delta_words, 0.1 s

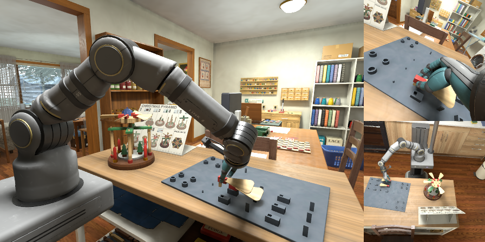R 132 270 547, -31 91 27, 64 -1 77, 8, tips 13 28 104, 21 48 106, 6 49 106. Base. Camera 1190, 0 16 99, 100 0 0

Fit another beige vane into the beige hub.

R left 16 up 33 away 56 ccw 6 close 8t501509497i499495499m500495498 B500500500
